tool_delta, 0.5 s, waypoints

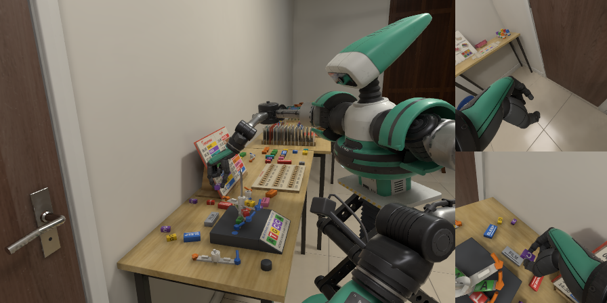R -50 383 1003, -1 98 -17, -100 0 10, 6, tips 15 32 124, 16 62 126, 6 44 66, -10 41 59, -21 41 54. L 84 364 284, -23 95 21, 68 0 73, 17, tips 15 -24 125, 15 -70 126, 7 -43 74, -10 -40 66, -21 -39 59. Base. Camera 519, -1 25 97, 100 4 0

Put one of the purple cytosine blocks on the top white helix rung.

R529478478511500437494t501505499i501494499m500500501r500500500l500500500 L587564545500503503501t500499500i499501500m500500500r500500500l501501499 B500499500
